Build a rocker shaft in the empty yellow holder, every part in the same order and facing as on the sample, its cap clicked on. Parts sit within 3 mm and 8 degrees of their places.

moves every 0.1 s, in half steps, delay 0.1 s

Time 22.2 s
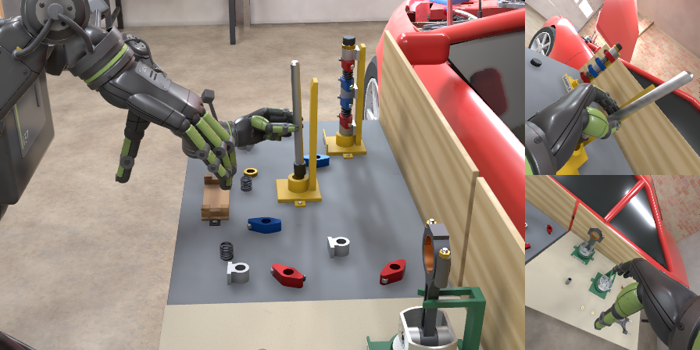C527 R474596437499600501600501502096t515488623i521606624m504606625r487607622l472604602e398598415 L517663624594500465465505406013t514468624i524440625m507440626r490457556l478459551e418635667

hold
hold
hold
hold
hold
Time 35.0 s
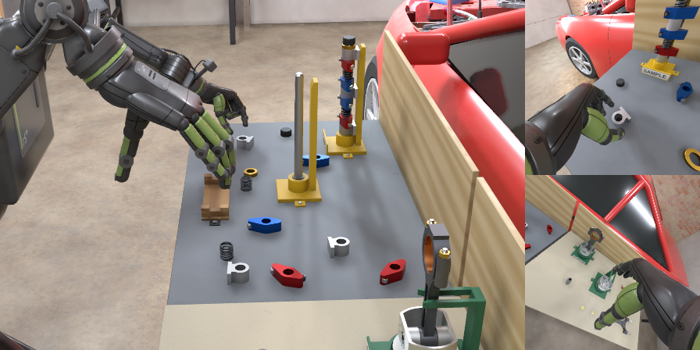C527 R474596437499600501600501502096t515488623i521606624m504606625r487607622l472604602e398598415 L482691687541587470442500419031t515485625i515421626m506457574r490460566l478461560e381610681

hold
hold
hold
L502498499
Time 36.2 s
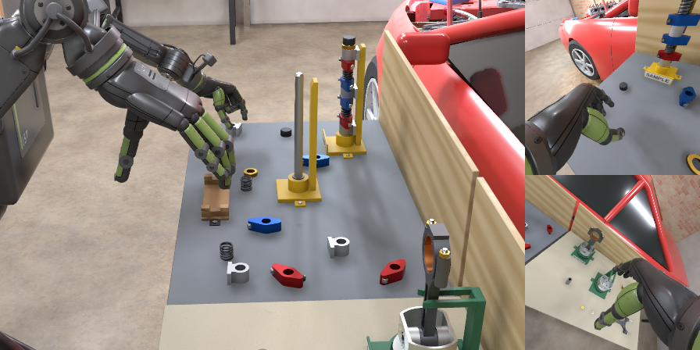C527 R474596437499600501600501502096t515488623i521606624m504606625r487607622l472604602e398598415 L481686691541587473443502418031t515485625i515421626m506457574r490460566l478461560e380609681

L469492576500492500500
L467508570496492501500
L469522558494492499500
L481526533497494500500
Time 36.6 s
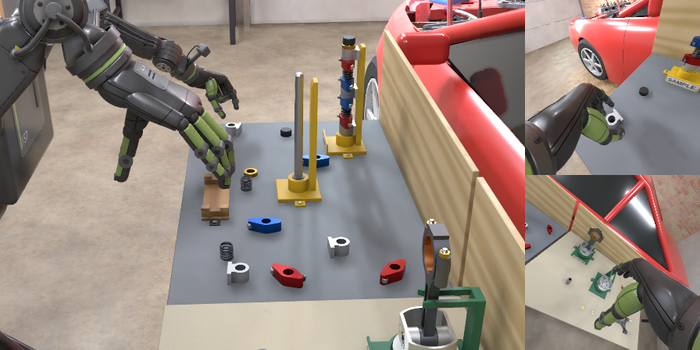C527 R473596437499600501600500502096t515488623i521606624m504606625r487607622l472604602e398598415 L475686706543587475449501414031t515485625i515421626m506457574r490460566l478461560e377607681

L490522513
L497512502
hold
hold
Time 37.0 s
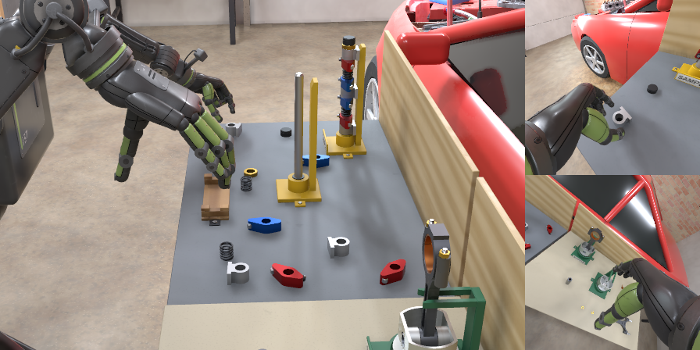C527 R474596437499600501600501502096t515488623i521606624m504606625r487607622l472604602e398598415 L474691709544586475450500413031t515485625i515421626m506457574r490460566l478461560e378608681

L500498500498500501500
hold
hold
hold
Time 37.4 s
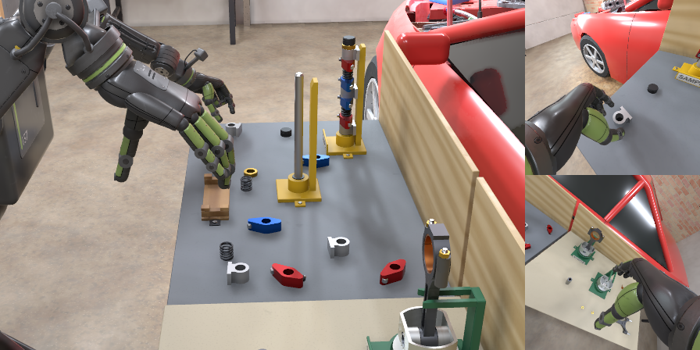C527 R473596437499600501600501502096t515488623i521606624m504606625r487607622l472604602e398598415 L473691709543587475450499413031t515485625i515421626m506457574r490460566l478461560e378608681

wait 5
L507506499
L513518500t500493500i500505500
L516532500
L514538502t500493500i500505500
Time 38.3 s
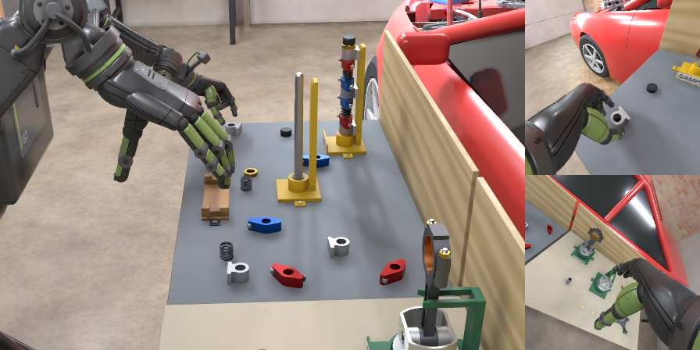C527 R473596437499600501600500502096t515488623i521606624m504606625r487607622l472604602e398598415 L475693709543587475450499413027t515482625i516424626m506457574r490460566l478461560e380610681

L508534501t500495500i500506500
L501524502t500495500
L500510500t500495500i500506500
Lt500495500i500506500
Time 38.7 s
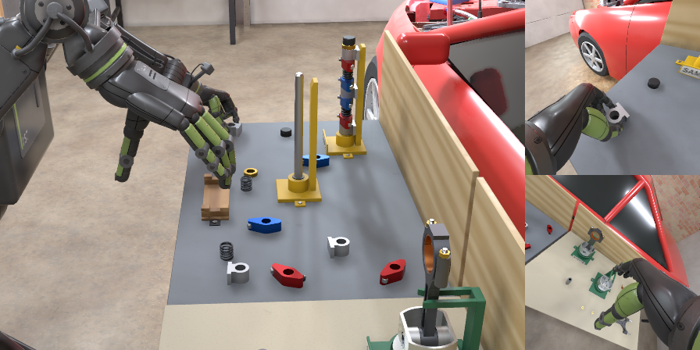C527 R474596437499600501600501502096t515488623i521606624m504606625r487607622l472604602e398598415 L477700709543587474450499413018t515475625i516430626m506457574r490460566l478461560e385613681

Lt500497499i500504499
Lt501491497i501510497m500500498r500500498l500500499
Lt501484495i502516495m500500497r500500497l501500497
Lt501482495i502517495m500500497
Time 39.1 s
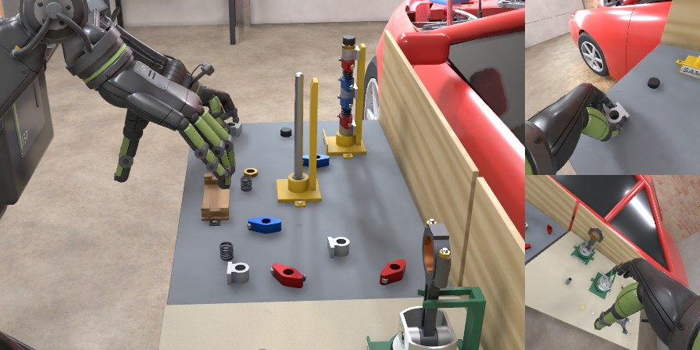C527 R474596437499600501600501502096t515488623i521606624m504606625r487607622l472604602e398598415 L477700709543587474450499413015t515474624i516432625m506456573r490460565l478461559e385614681

Lm500500497r500500497l501499497
Lm500500497r500500497l501500497
L497498500m500500497
Lm500500497r500500497l500500498
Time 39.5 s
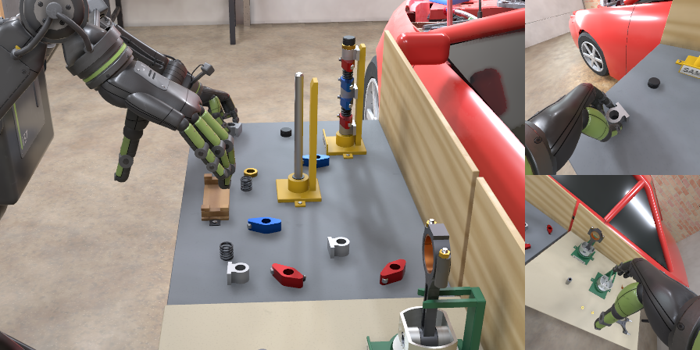C527 R474596437499600501600501502096t515488623i521606624m504606625r487607622l472604602e398598415 L477700709543587475450499413015t515474624i516432625m506456569r490460561l479460555e385614681

L497498500
Lt502483495m500500497r500499497l500500498
hold
Lm500500497r500499498l500499498
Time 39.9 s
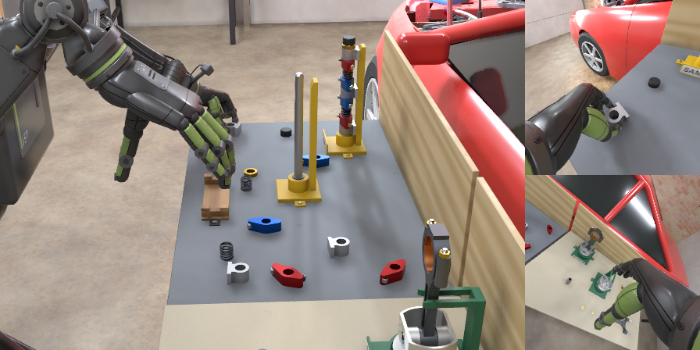C527 R474596437499600501600501502096t515488623i521606624m504606625r487607622l472604602e398598415 L477700709543587474450499413015t515473624i515432625m506456566r490459558l479460553e385614681

L499490498
L499476498
L504456489499496498500m500499498r499499499l500499499
L509436470498492497500
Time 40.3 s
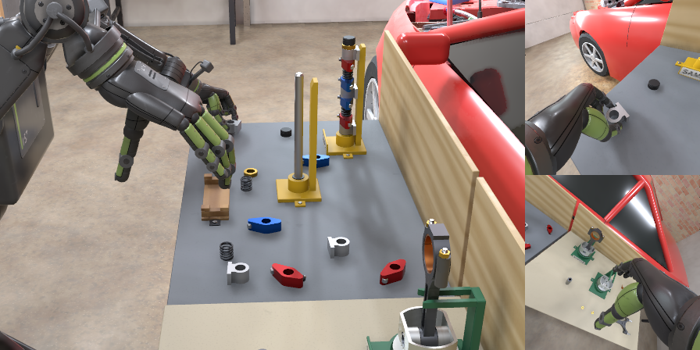C527 R474596437499600501600501502096t515488623i521606624m504606625r487607622l472604602e398598415 L477697709543587475451499413014t515473624i515432625m506456564r490459557l478459552e384613681

L512424452498490497500
L519424434495488497500r500499499
L523430423495488497500
L525436416495488497500
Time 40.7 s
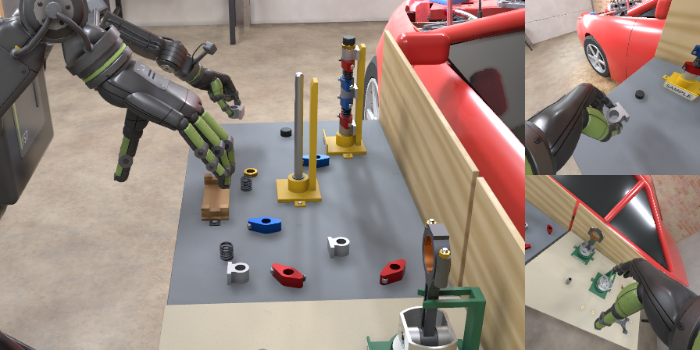C527 R473596437499600501600501502096t515488623i521606624m504606625r487607622l472604602e398598415 L480682698547585476458498409015t515473624i515432625m506455562r490458556l478459551e378608681

L525438416495488497500
L527440415496490498500
L527440415496492498500
L525440416497492500500
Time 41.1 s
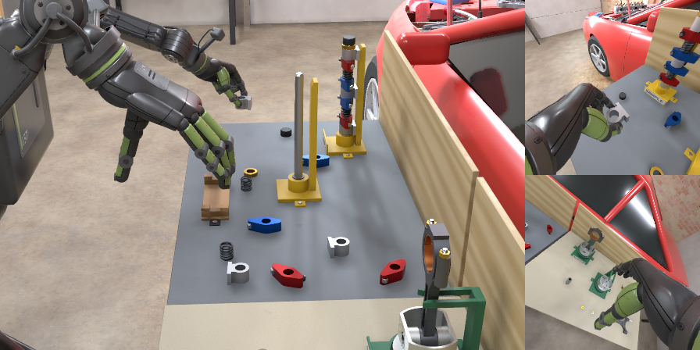C527 R473596437499600501600501502096t515488623i521606624m504606625r487607622l472604602e398598415 L486669680551583478466496406015t515473624i515432625m506455562r490457556l478459551e379608681

L525440416497494500500
L525440416498494501500
L526438418
L526436418501496502500e572506491
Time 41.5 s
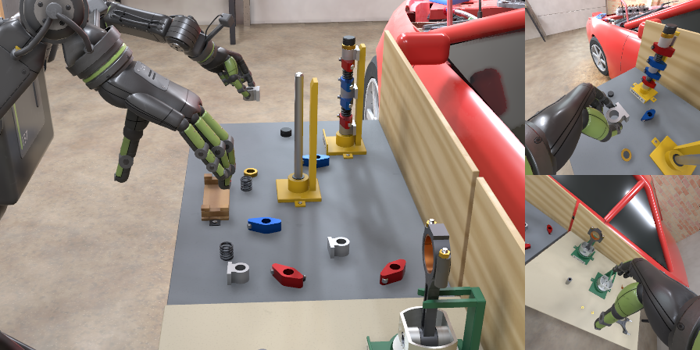C527 R474596437499600501600501502096t515488623i521606624m504606625r487607622l472604602e398598415 L492656662552583479471494405015t515473624i515432625m506455562r490457556l478459551e388611681

L526436420501496502500e579504483
L526432420501496502500e587500477
L527434422502498503500e590498469
L530430425505500503500
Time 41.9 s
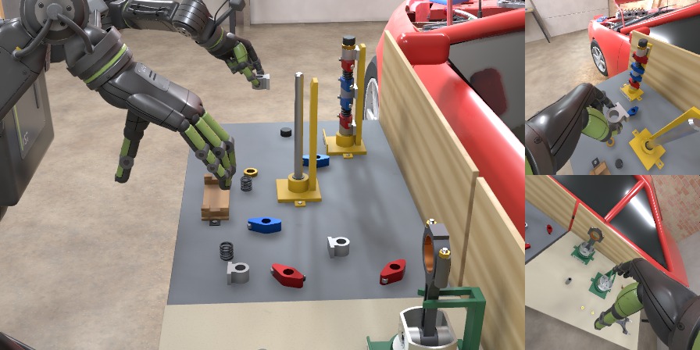C527 R474597437499600501600501502096t515488623i521606624m504606625r487607622l472604602e398598415 L497642644551584482473496404015t515473624i515432625m506455562r490457556l478459551e404612678

L532432431505500503500
L534434437505500503500
L530442451
L525460470501500502500
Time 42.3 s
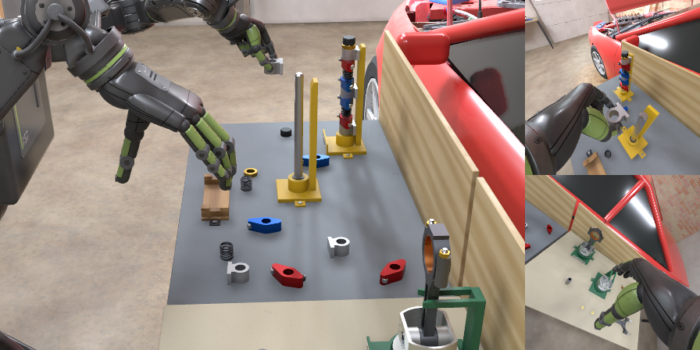C527 R474597437499600501600501502096t515488623i521606624m504606625r487607622l472604602e398598415 L505627629549586485473499404015t515473624i515432625m506455562r490457556l478459551e424609669

L516476488
hold
L497496502502500499500
L497498502
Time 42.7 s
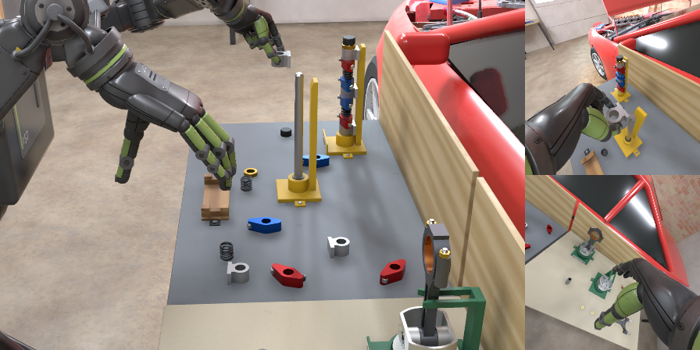C527 R474596437499600501600501502096t515488623i521606624m504606625r487607622l472604602e398598415 L508623627548587486473499404015t515473624i515432625m506455562r490457556l478459551e430607664

hold
hold
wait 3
L497500505
hold
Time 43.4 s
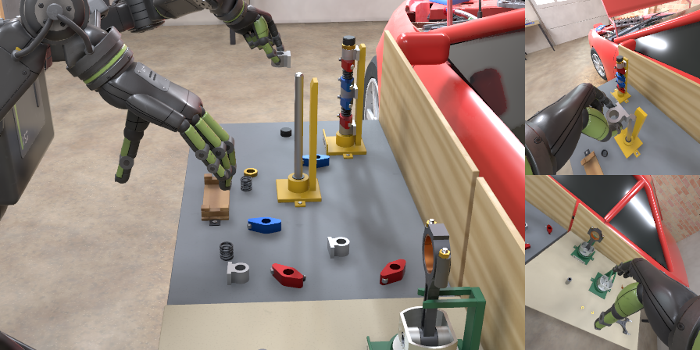C527 R474596437499600501600501502096t515488623i521606624m504606625r487607622l472604602e398598415 L508623627548586486473500404015t515473624i515432625m506455562r490457556l478459551e430607664

hold
hold
L510500497
L527500492499498498500
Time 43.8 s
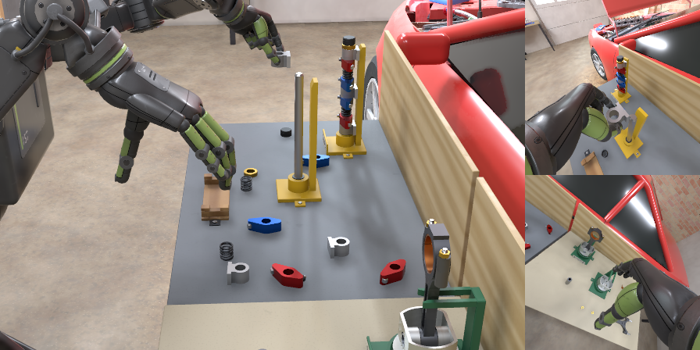C527 R474596437499600501600501502096t515488623i521606624m504606625r487607622l472604602e398598415 L508624627548586486473500404015t515473624i515432625m506455562r490457556l478459551e430607664

L541504488e527494476
L547506485500498497500
L534510491
L515520496
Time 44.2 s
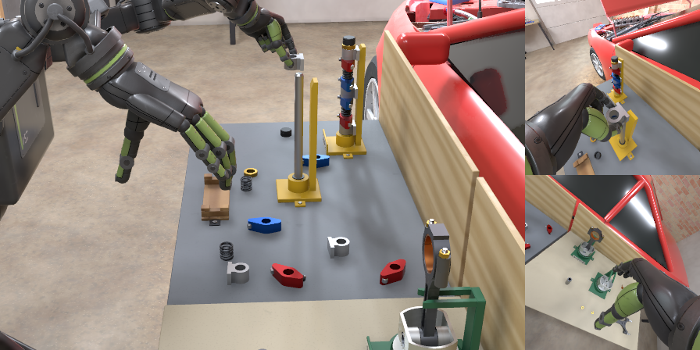C527 R474597437499600501600501502096t515488623i521606624m504606625r487607622l472604602e398598415 L516625624549586487474500403015t515473624i515432625m506455562r490457556l478459551e435607660

L503522500
L497522502
L497534502
L497550502
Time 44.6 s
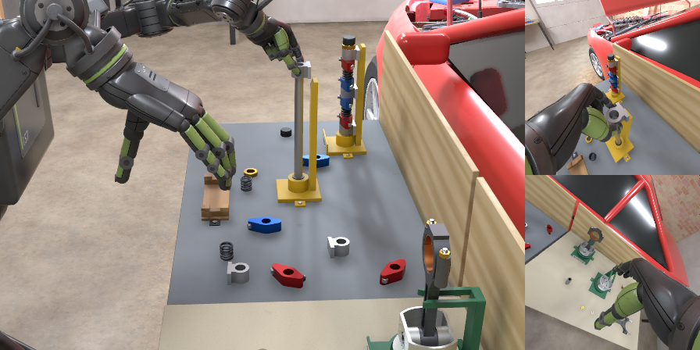C527 R474596437499600501600501502096t515488623i521606624m504606625r487607622l472604602e398598415 L518629624550586487475500403015t515473624i515432625m506455562r490457556l478459551e436609659

L498570501
L498588501e493534503
L497596502e491532505
L497596502
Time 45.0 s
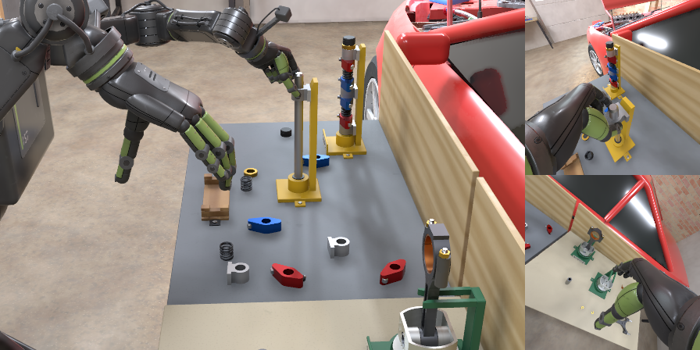C527 R474596437499600501600501502096t515488623i521606624m504606625r487607622l472604602e398598415 L518644623550586487475500403015t515473624i515432625m506455562r490457556l478459551e434615660

L497598502
L498596501
L497598502
L498596501e500534490
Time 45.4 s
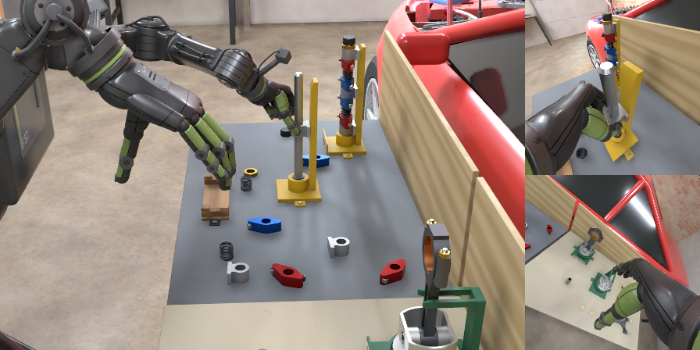C527 R474596437499600501600501502096t515488623i521606624m504606625r487607622l472604602e398598415 L518666624550586487475500403015t515473624i515432625m506455562r490457556l478459551e433624660

L497586502
L497570502
L497550502
L498530501t501487497i501513497
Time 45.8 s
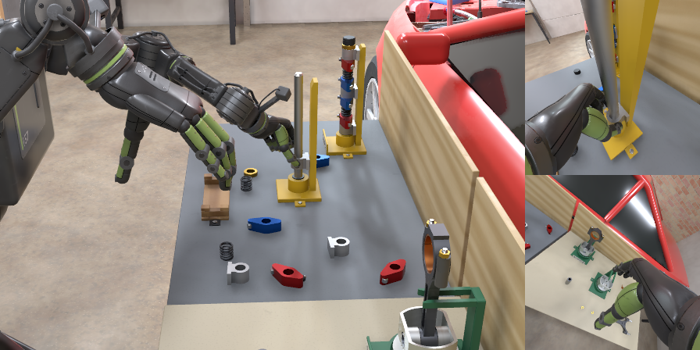C527 R474597437499600501600501502096t515488623i521606624m504606625r487607622l472604602e398598415 L518685623550586487475500403015t515474624i515432625m506455562r490457556l478459551e432631658

L497516502t500496499i500504499
L497506502t500501500i500499500
L497502502t500503500i501497500
Lt500505500i501495500
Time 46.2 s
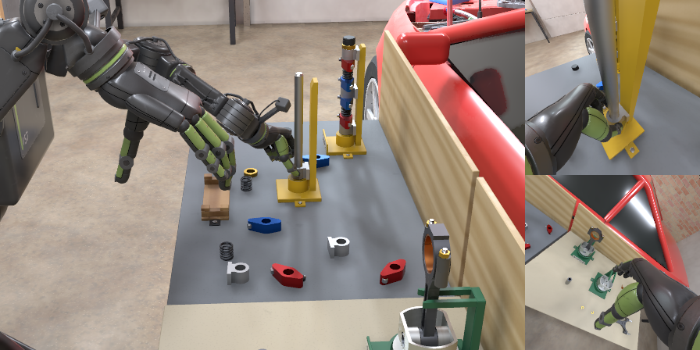C527 R474596437499600501600501502096t515488623i521606624m504606625r487607622l472604602e398598415 L518690623550586487475500403017t515475624i515431625m506455562r490457556l478459551e432634657

Lt499507500i500493500m500501505r500500503l500501504
Li500495500m500501506r500501504l500501503
Lt500503500m500500506r500502507l501502506
Lm500500506r500501504l500500503
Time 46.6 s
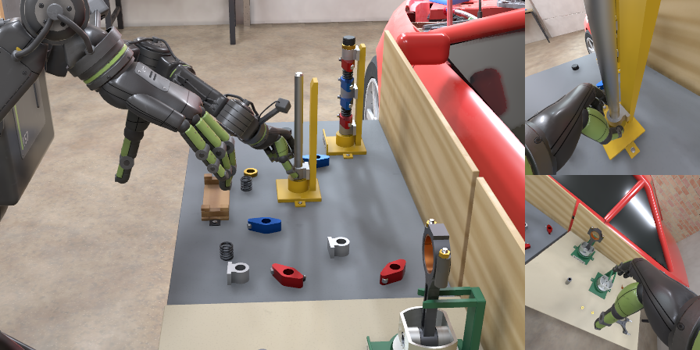C527 R474597437499600501600501502096t515488623i521606624m504606625r487607622l472604602e398598415 L518690624550586487475500403026t515481624i515425625m506456566r490458558l478459553e432634657

L500496500m500500506r500500504l500500503
Lr500500502l500500502
Li499500500r500500502
Lm500500501r500500502
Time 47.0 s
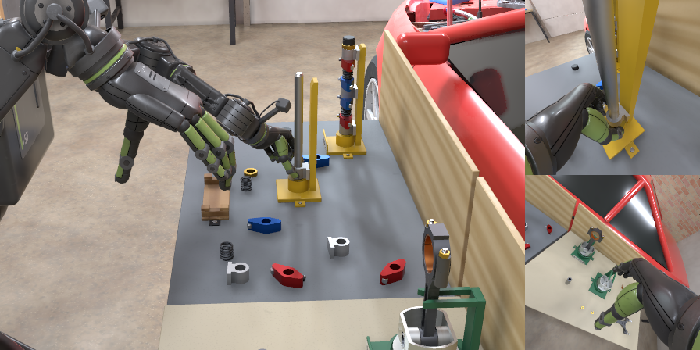C527 R474596437499600501600501502096t515488623i521606624m504606625r487607622l472604602e398598415 L518690623550586487475500403027t515482624i516424625m506456574r490459564l478460558e432634657

Lr500500502l501500501
hold
L493494503r500501501
L484488505l500501501
L472474507
L463458509
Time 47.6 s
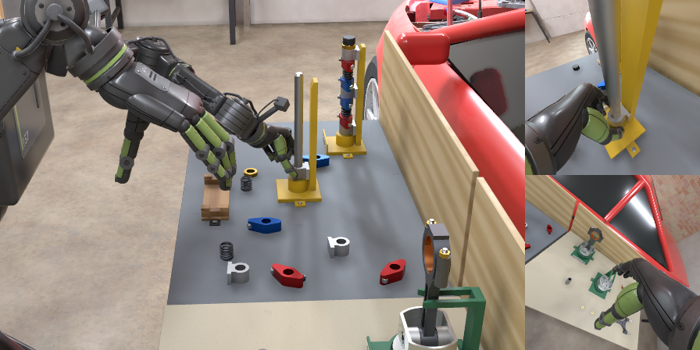C527 R474597437499600501600501502096t515488623i521606624m504606625r487607622l472604602e398598415 L517689624550586487475500403027t515482624i515424625m506456574r490460566l479461559e431633658

L461442508e480468529
L461432508
L467436506
L477454503
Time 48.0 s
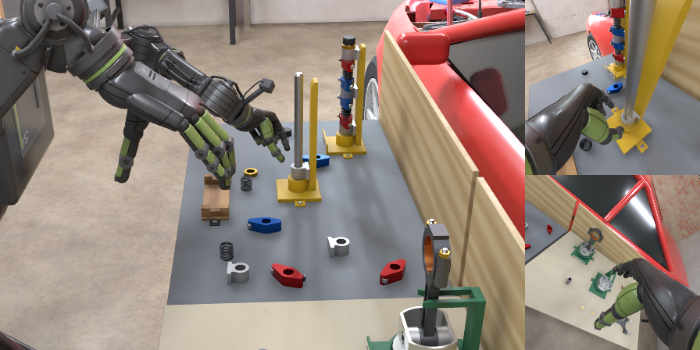C527 R474596437499600501600501502096t515488623i521606624m504606625r487607622l472604602e398598415 L509678625550586487475500403027t515482624i515424625m506456574r490460566l478461560e427628663

L488474502
L494490502
hold
hold
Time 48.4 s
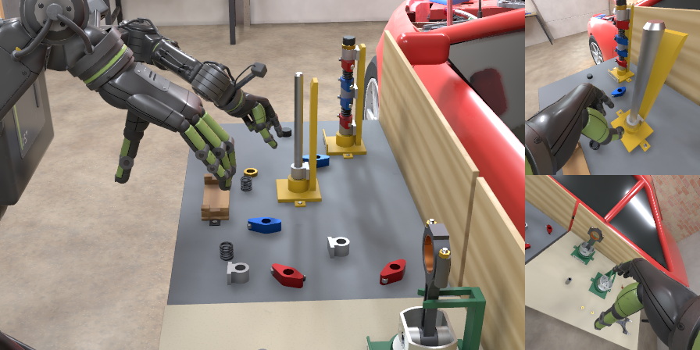C527 R474597437499600501600501502096t515488623i521606624m504606625r487607622l472604602e398598415 L506671626550586487475500403027t515482624i515424625m506456574r490460566l478461560e425625665

hold
hold
L498500501
hold
L498500501
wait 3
R497502502 L498502501
R497516502e500518500 L498516501e502516499
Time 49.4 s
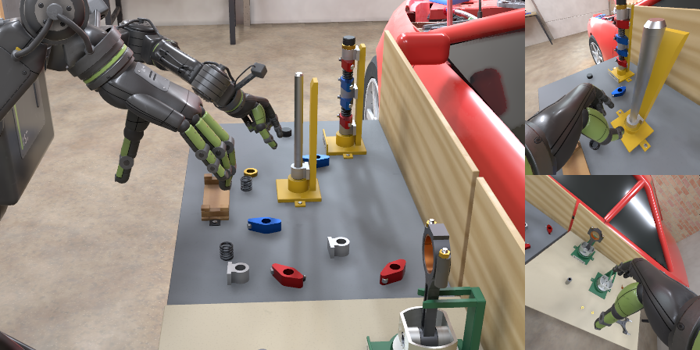C527 R474596437499600501600501502096t515488623i521606624m504606625r487607622l472604602e398598415 L506671626550586487475500403027t515482624i515424625m506456574r490460566l478461560e425625665

R498532501e500534500 L498534501e502532499
R497544500e497544500 L497546502e502542499
R498548501e497546500 L498546501e500546500
R497544502e500546500 L498544501e500546500
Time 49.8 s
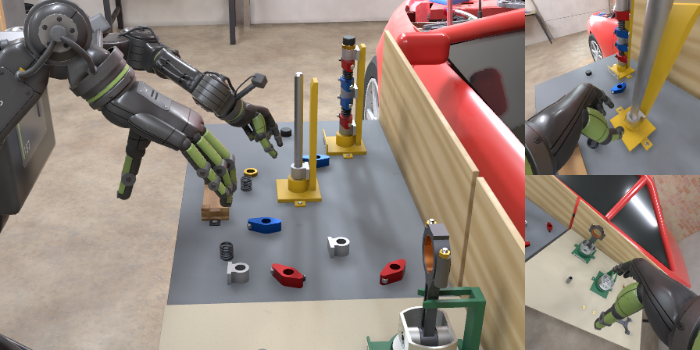C527 R474603437499600501600501502096t515488623i521606624m504606625r487607622l472604602e397604415 L506678626550586487475500403027t515482624i515424625m506456574r490460566l478461560e425631665

R498532501e506540501 L498534501e500542500
R498516501e507526502 L498516501e500526500
hold
hold
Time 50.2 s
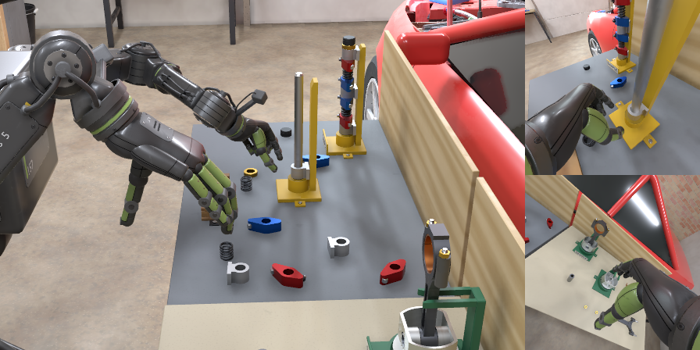C527 R474611437499600501600501502096t515488623i521606624m504606625r487607622l472604602e398612415 L506686626550586487475500403027t515482624i515424625m506456574r490460566l478461560e425640665

hold
hold
L497494500500504500500t500503500i500498500
L493484495500510500500t500515500i500486500
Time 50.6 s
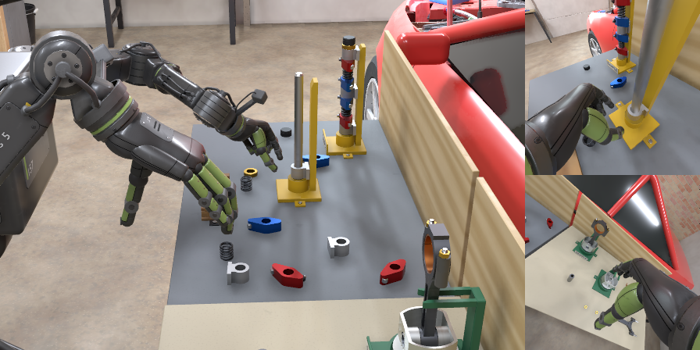C527 R474611437499600501600501502096t515488623i521606624m504606625r487607622l472604602e398612415 L506686626550586487474500403027t515482624i515424625m506456574r490460566l478461560e425640665

L488474484500520500500t500522500i500478500
L481466469497530500500
L473462450494540499500
L468462434493548501500
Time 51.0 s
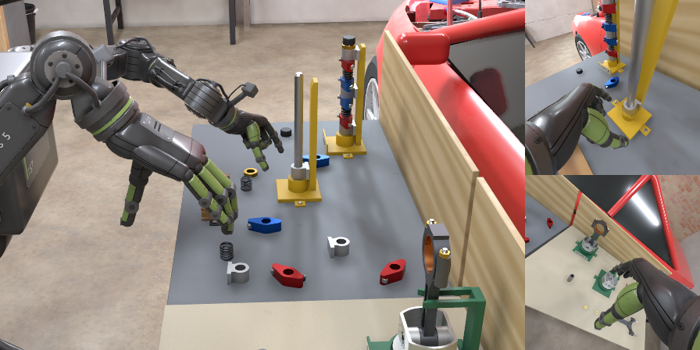C527 R474611437499600501600501502096t515488623i521606624m504606625r487607622l472604602e398612415 L503680620547585477458499409058t515503624i515403625m506456574r490460566l478461560e422637668

L464466423494550499500
L465472418494550499500e494486505
L471476413494552499500e501488502
L477480413496552498500e507494497
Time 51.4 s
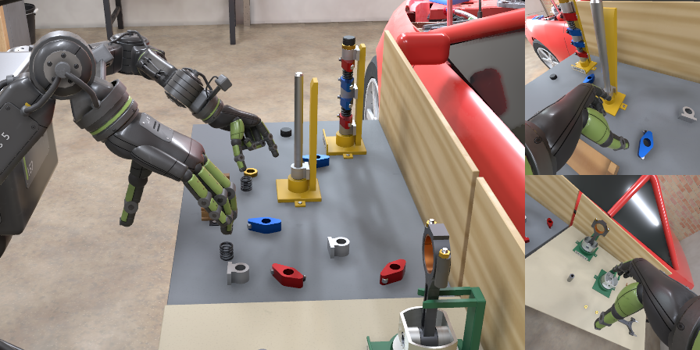C527 R474611437499600501600501502096t515488623i521606624m504606625r487607622l472604602e398612415 L495673602535584459428496431061t515505624i515402625m506456574r490460566l478461560e419634670

L481484413495552497500e512500493
L484488413495552497500e520498487
L490492413498550497500
L497496413498550497500
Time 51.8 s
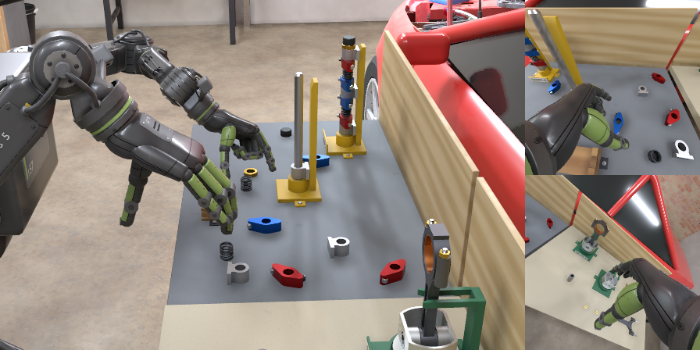C527 R474611437499600501600501502096t515488623i521606624m504606625r487607622l472604602e398612415 L491670583518582446407496464061t515505624i515402625m506456574r490460566l478461560e422634669

L504500412499552496500
L509504416501552494500
L517510419502550496500
L524518422502550496500e554496449
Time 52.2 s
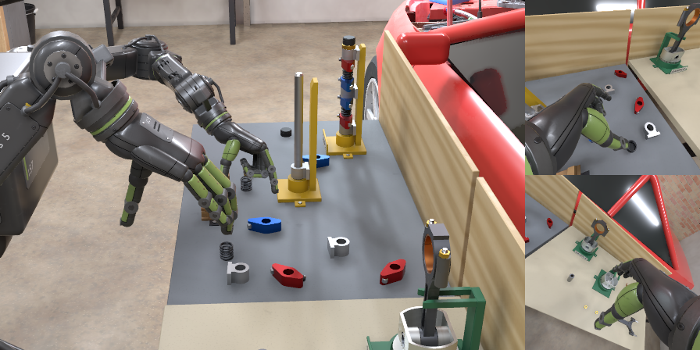C527 R474611437499600501600501502096t515488623i521606624m504606625r487607622l472604602e398612415 L492671563498582443400499501061t515505624i515402625m506456574r490460566l478461560e431635662

L533524423503552495500
L542532428505550496500
L550544434506548498500
L555554443507548497500
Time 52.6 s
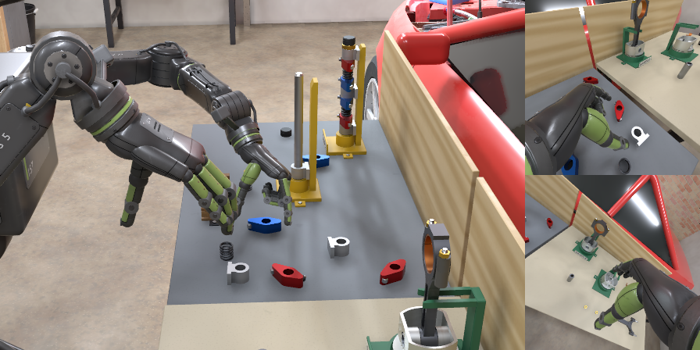C527 R474611437499600501600501502096t515488623i521606624m504606625r487607622l472604602e398612415 L499677547480584450408501538061t515505624i515402625m506456574r490460566l478461560e444635649

L550556460506540498500
L540554473503530498500
L524542488503520498500
L512528496502512499500
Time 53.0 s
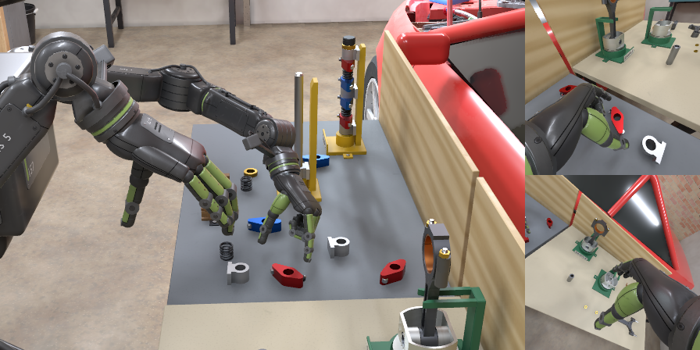C527 R474611437499600501600501502096t515488623i521606624m504606625r487607622l472604602e398612415 L509689539469586460421500561061t515505624i515402625m506456574r490460566l478461560e452642631

L503512500502506499500
hold
hold
hold
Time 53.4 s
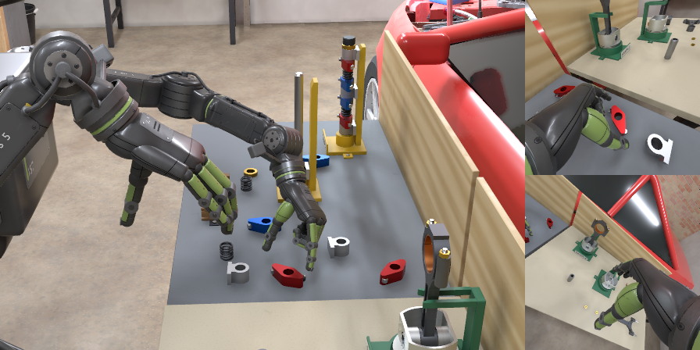C527 R474611437499600501600501502096t515488623i521606624m504606625r487607622l472604602e398612415 L510692538467587463424499565061t515505624i515402625m506456574r490460566l478461560e453645626

L500508497
L499518493499502498500t500494500i500505500
L498528491
L498534494500502500500t500494500i500505500
L498530497t500494500i500505500
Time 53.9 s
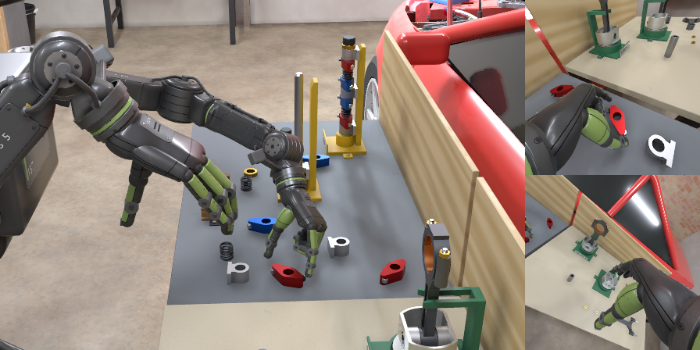C527 R474611437499600501600501502096t515488623i521606624m504606625r487607622l472604602e398612415 L510696537468587462424500565054t515500624i515406625m506456574r490460566l478461560e453647624

L497522500t500494500i500505500
L498510501t500494500i500505500
Lt500499500i500505500
Lt500495500
